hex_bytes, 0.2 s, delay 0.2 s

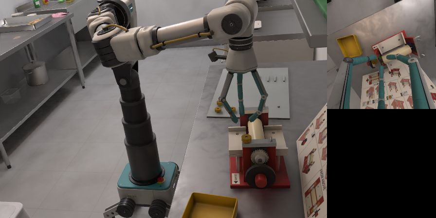R 155 509 878, -1 100 1, 90 0 44, 35, tips 0 -24 200, 20 12 199, -21 12 199. Base. Camera 727, -6 46 89, 99 13 0

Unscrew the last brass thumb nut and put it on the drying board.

7DC8038588117F68F2CD5800800800800800800800800800800800800
